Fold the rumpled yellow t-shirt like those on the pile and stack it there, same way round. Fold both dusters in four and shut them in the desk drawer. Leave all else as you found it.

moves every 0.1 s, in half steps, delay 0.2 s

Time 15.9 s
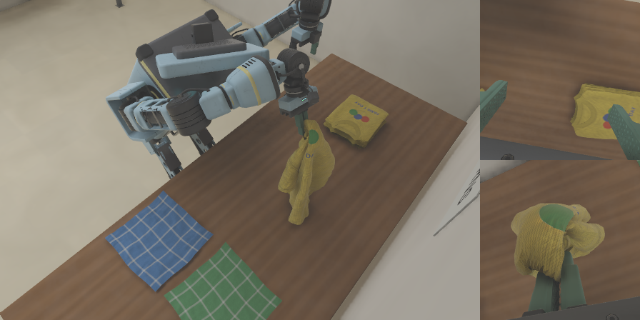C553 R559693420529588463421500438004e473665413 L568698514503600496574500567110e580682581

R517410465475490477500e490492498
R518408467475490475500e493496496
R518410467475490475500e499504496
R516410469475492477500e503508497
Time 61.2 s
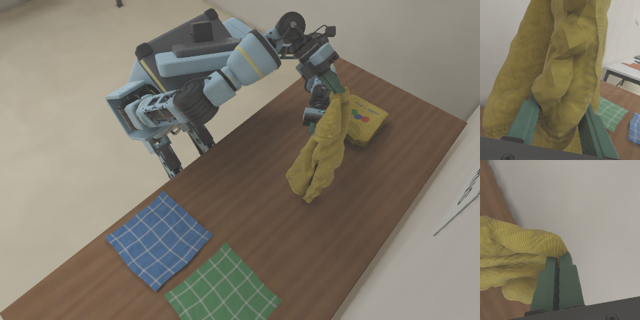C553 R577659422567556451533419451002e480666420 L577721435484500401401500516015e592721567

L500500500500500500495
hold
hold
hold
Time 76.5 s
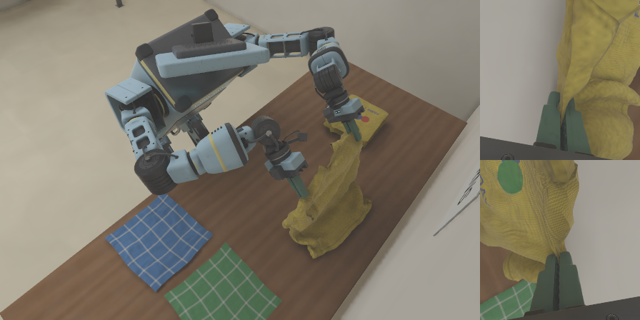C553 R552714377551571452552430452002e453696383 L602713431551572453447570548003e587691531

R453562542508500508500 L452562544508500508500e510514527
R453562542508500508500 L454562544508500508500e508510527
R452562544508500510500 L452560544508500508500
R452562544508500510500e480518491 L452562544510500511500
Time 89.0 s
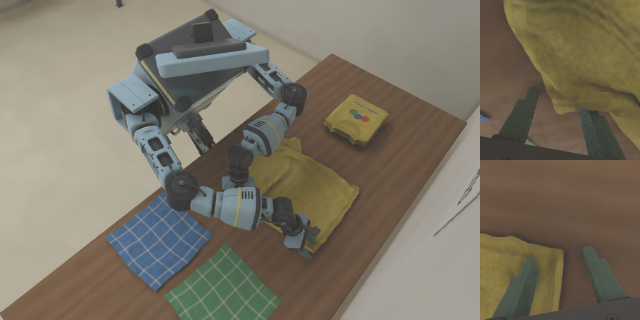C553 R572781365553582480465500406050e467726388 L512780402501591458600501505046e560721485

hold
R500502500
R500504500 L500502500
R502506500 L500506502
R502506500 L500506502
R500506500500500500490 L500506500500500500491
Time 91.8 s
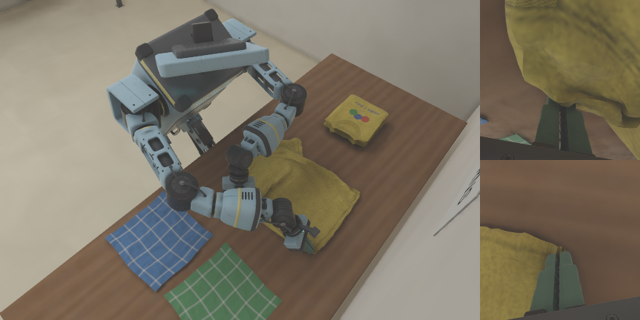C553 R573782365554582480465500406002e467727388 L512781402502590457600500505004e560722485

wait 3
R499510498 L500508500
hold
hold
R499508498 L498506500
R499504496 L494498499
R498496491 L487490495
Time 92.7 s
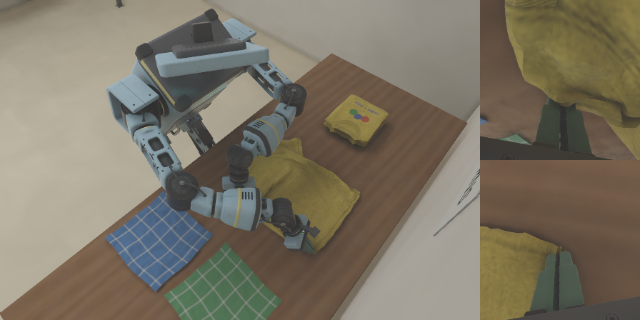C553 R573782365554582480465500406002e467727388 L512781402502591458600500505003e560722485

R497486489 L480476491500502500500
R497476487 L473466491
R495478486 L466472494
R494486484 L460484494
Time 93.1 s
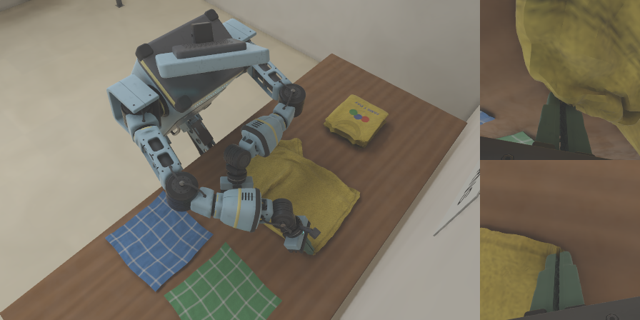C553 R572780363553582480465500406002e467726387 L509778401502591458600500504003e557719482

R493494480 L454492493
R493498478 L452496494
R493500478500500502500 L453500497e471512485
R493500480 L471500499e483516492
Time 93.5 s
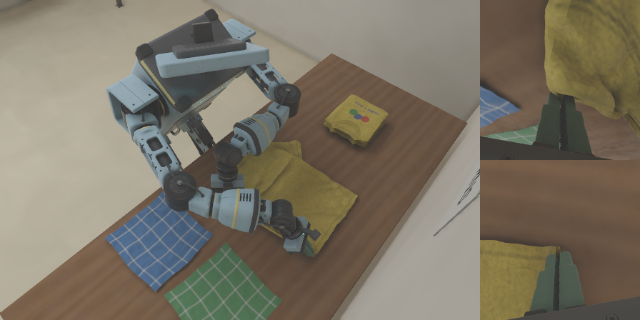C553 R571777360554582480465500406002e466725387 L500774400501591458600500504003e550718478

R497500487
hold
hold
R500500500
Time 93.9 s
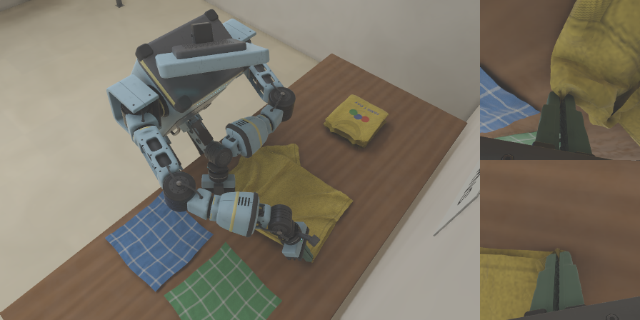C553 R569777356553583480465500406002e466725387 L495774400502591458600500504003e548720477

hold
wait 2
R502496500 L503488503
R503490503500500498500 L507472506
R507482504 L512454511
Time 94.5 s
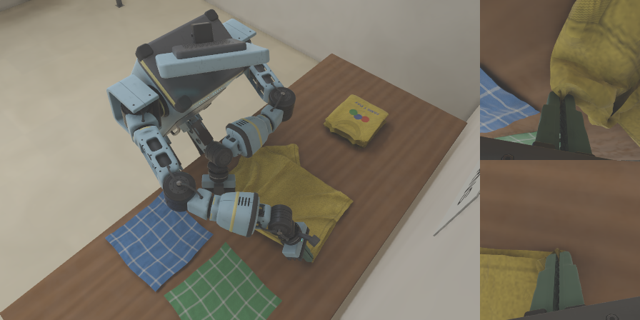C553 R569777356553583480465500406002e466725387 L495774400502591458600500504003e549719477

R509480506499500498500 L516446518
R512482511 L528450527
R513488513 L537458534
R517490516 L542468537
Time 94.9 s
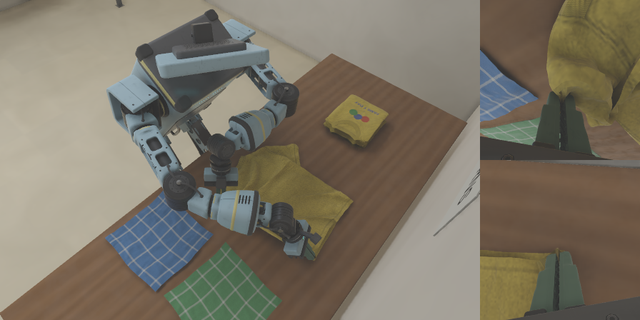C553 R571774357554582480465500406002e467724387 L498764403502591458600500504003e554713480

R517494516 L543476541
R517496516 L545484544
R518498519 L547490544
R520500519 L549500545
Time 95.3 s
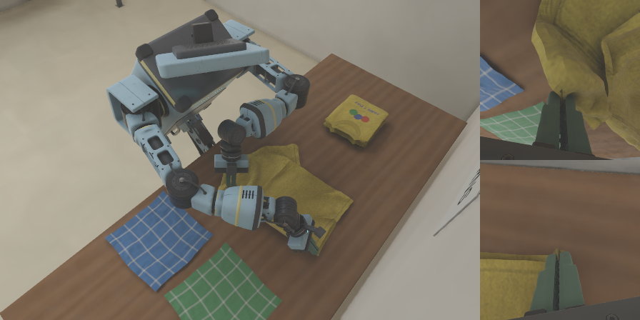C553 R574772361554582480465500406002e470723389 L508757411501590457600500504003e565710488

R519504517 L549508545
R517506516e518494511 L547514544
R516508518 L545518544
R517508516 L543526541
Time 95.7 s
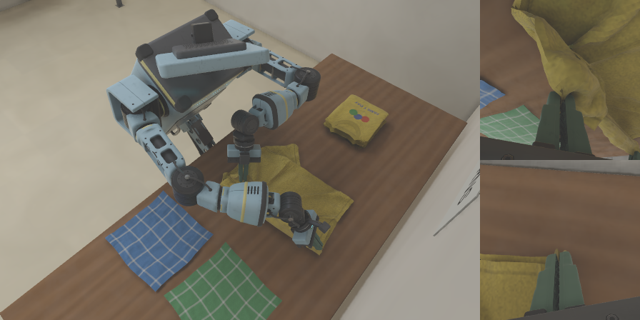C553 R578772365554582480465500406002e474722391 L518758421501591458600500504003e575711499

R517514516 L540534537
R515514514 L539542536
R513516513 L535546533
R510518509 L527552525
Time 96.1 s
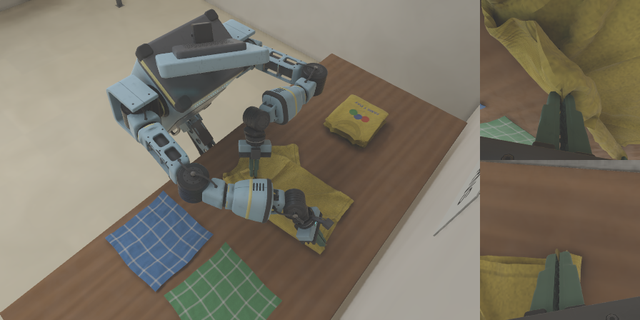C553 R582774369554582480465500406002e477723394 L527764430501591458600500504003e582716509

R506522508 L519556517
R505518505 L514548512
R503512503 L508536508
R502506500 L503520505
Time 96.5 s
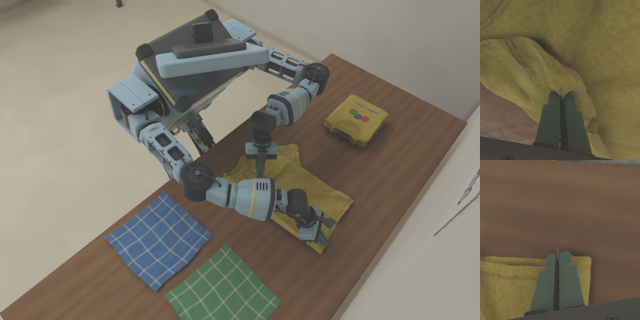C553 R584778371554582480465500406002e479726396 L533775435501591458600500504003e585722515

hold
hold
hold
R503500503500500500514 L500498500500498500518
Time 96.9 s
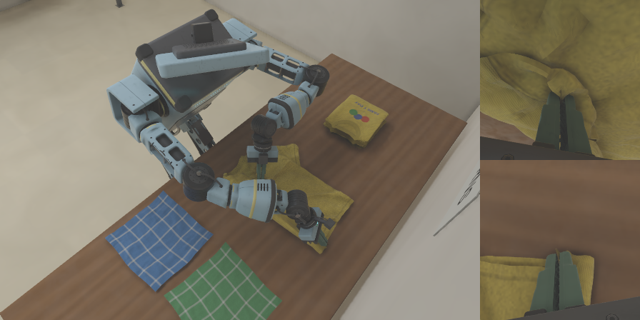C553 R584779371554582479465500406002e479726396 L534779436501591458600500504003e585724516

R505498505 L500496500
L500498500500500500500
hold
hold
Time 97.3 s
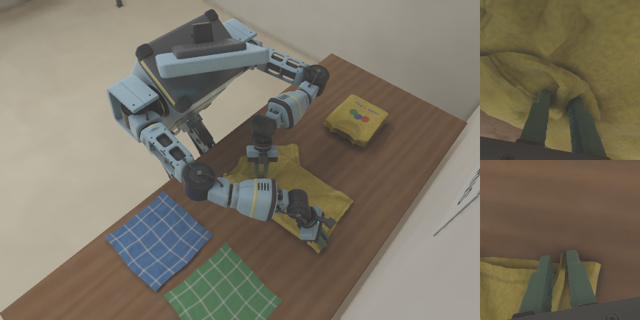C553 R585779371554582479465500406016e480726397 L534778436502591458600500504021e585724516

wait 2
R509494513 L501480504500500500503
R517482525502500500505 L502460509500500500504
R513454530 L505444512
R500432527500502502511 L506438516500500500509
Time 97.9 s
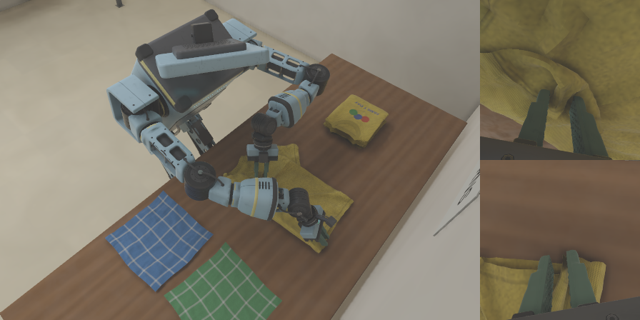C553 R587777374554582480465500406021e481725398 L534774437502591458600500504025e586721516

R474432531501504506500e475454477 L516440527504494501500
R448442537505504512510e465454467 L531446541508486502510
R430452541507506514500e453458464 L540448549510482502500
R424456543508506516511e454460468 L544450554512480503510
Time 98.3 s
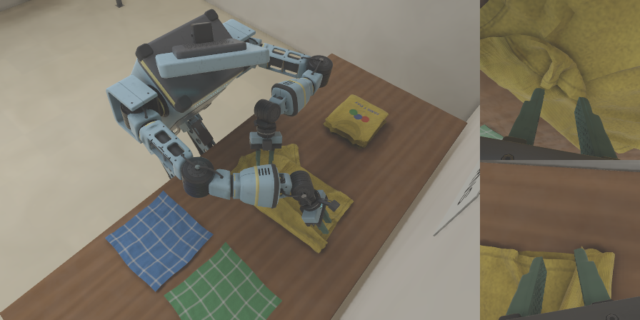C553 R582764381550584480463500407042e477716394 L538761443503592460600501509044e588714522

R422456543508506516500 L544450554512480501500
R421458545508508516511 L544452556510480500510
R421456545508508516500 L546450555510478502500
R423456545508506518509 L546450555510480502509
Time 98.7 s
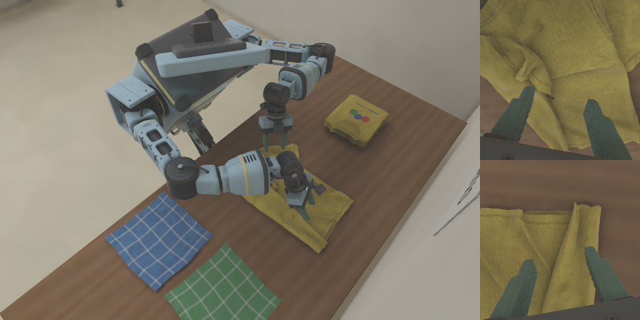C553 R565754391539590482458501409064e468708387 L548750455507595468597501524064e591706533

R427458548508506518500 L548456547510482502500
R430458553510506517509e479464495 L551462535508482502508e500476541
R434456560510508517500e487460501 L559472520506484501500
R440456568510508517508e495466505 L564478509504488501508
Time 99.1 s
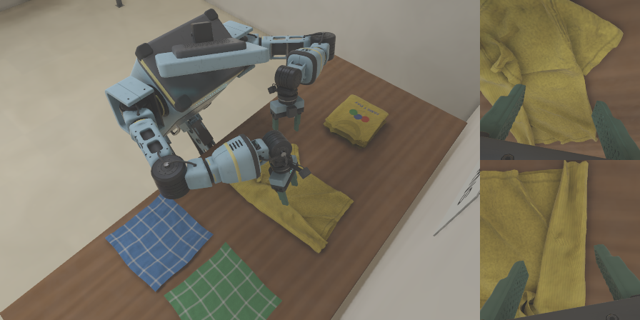C553 R549744401527595486453500412082e461702385 L558740465509596475592501539081e592701544

R444456571508506516500e497472505 L567482504504488501500
R444456571511506515508e500470508 L565484502504488501508
R444456571511506515500 L565482502502488500500
R444456571510506517508 L565482503502488500509
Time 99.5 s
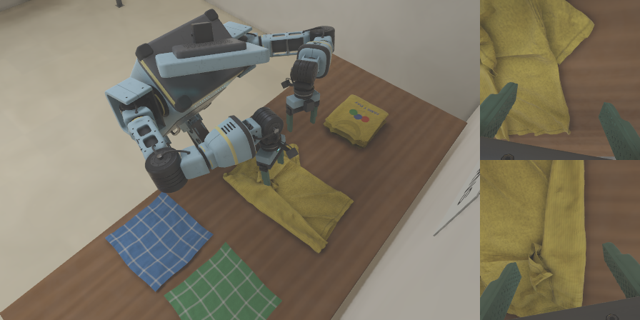C553 R536734416516598491448501414098e460694386 L573736467510597479588501547097e592700549

R444456571510506517500 L567482504502488500500
R446456569509506514504 L565482503502488500504
R456464555507504512500e503472513 L551486502502490499500
R468474539506504510500e502476511 L534490502502492499500
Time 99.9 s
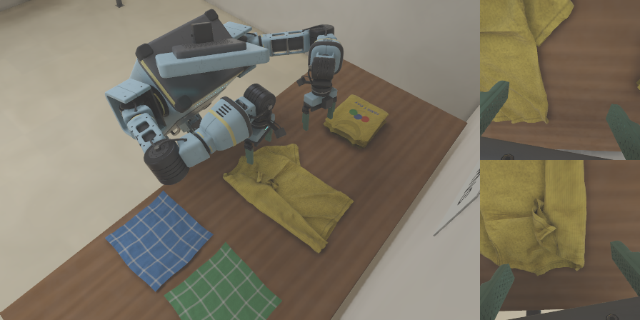C553 R523723433504600497444500417110e461688389 L588731468511598482583501556110e592700551

R482488522505502505500 L518496500
hold
R500500500
L500500500
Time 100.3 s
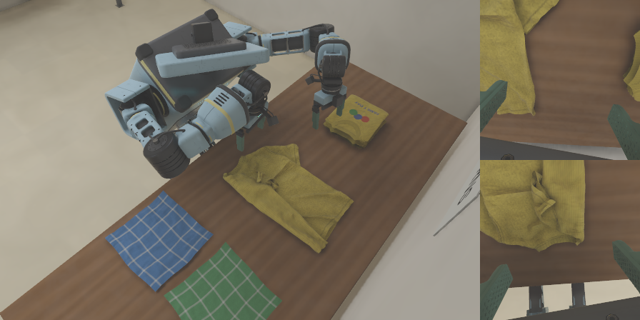C553 R520720437501600500443500418110e461685390 L592730468512598483581500558110e592699550

hold
hold
R514510512499494498496 L508508485496502499495
R531520524498490493486 L516520467493504496486
R549532537496484491500 L527532449491504494500
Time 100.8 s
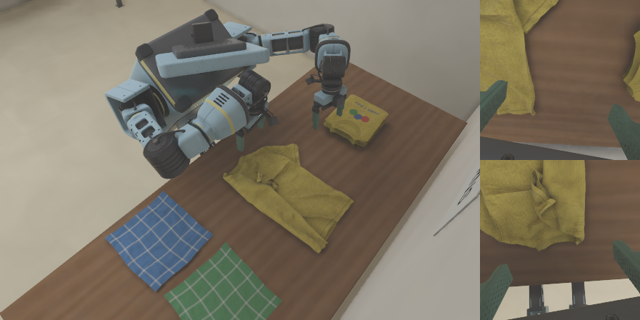C553 R520720437501600500443500418110e462686390 L592730468512598483582500558110e592700550

R559538545495478486490 L535540434489506493490
R564542551496476485500 L536542428485508492500
R566542551494476484491e552516533 L536542428485506492491
R566542551493476486500e551514537 L536542428486506490500
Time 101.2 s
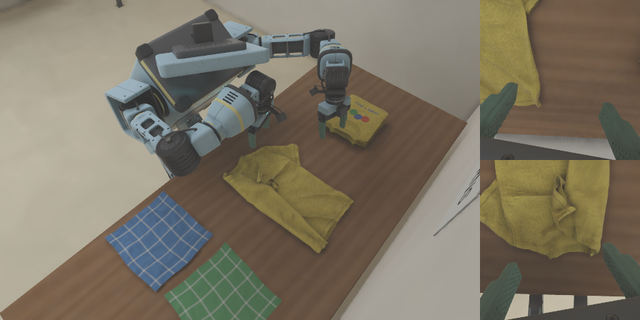C553 R531728445509600497456502410086e473689396 L598738456515596475584500554086e592704543

R566542551496476485490e547516536 L536542428486506490490
R566542551496476485500e543518535 L536542428485508492500
R564542551494476484492 L535542430485508492492
R560548548496476485500 L532544436486506490500
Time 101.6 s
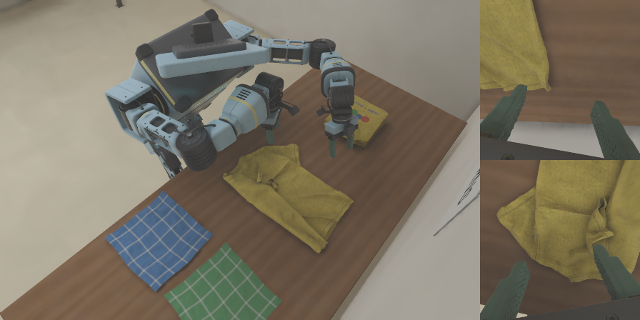C553 R546737457521598496473502404067e483693404 L606747440520592465587501550067e591710534

R557554545496478485495 L527548439486506490496
R550562539497482485500 L521552446487504493500
R545568534499484487495 L515554454491504496497
R540574530501484488500 L512556460493504496500
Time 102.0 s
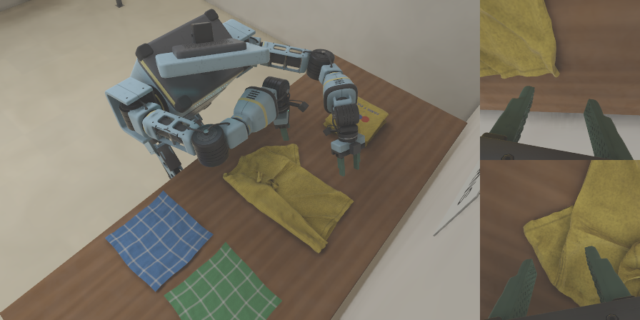C553 R559748467532595497490500401054e491700411 L613757426523586455589500545055e589717526

R537574527501486488497e517538516 L511554464493502496500
R529560524500488490500 L509544471493502496500e492518484
R523542516500492492500 L505530479495502497500
R510522509 L502514490
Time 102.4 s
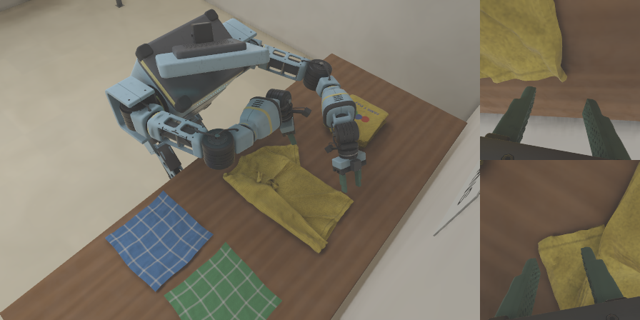C553 R567764473540592501501500400046e495709415 L615769418524583450590500543052e587723520

L499506498498500500497
L500500500
hold
hold
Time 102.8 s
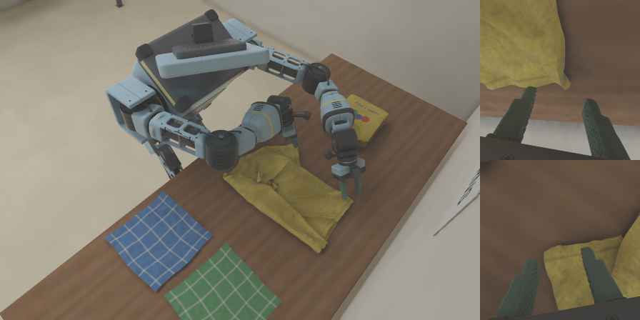C553 R569768475543590502504500400046e496710416 L616772416525582448590500543049e587724519

hold
R502512500 L500508500
R502526500 L500518500
R501540502 L500528500
R501548502 L500532500
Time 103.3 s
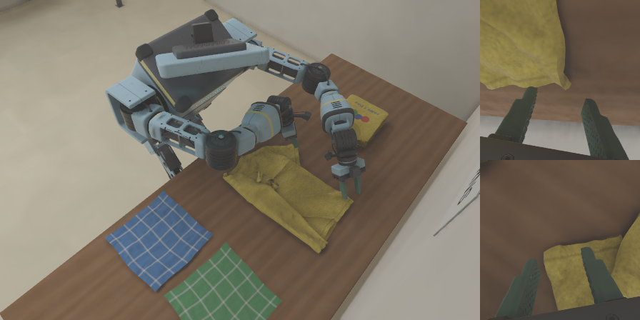C553 R569771475543590502504500400046e496712416 L616774416525582448590500543049e587725519

R500544502 L500530500
R500532502 L500522500
R500514502 L500512500
R500504500
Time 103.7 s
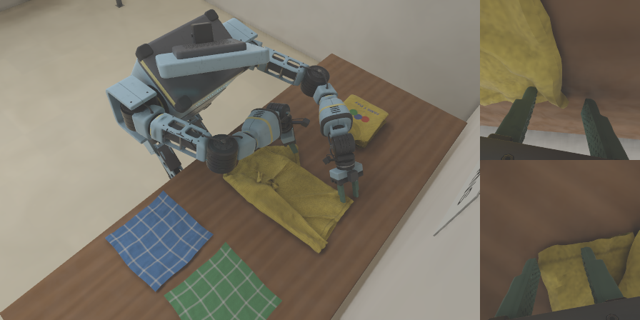C553 R570780476543590502504500400046e497718417 L616780415525582448590500543049e586728519

hold
hold
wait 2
R500504500
R500506500 L500504500
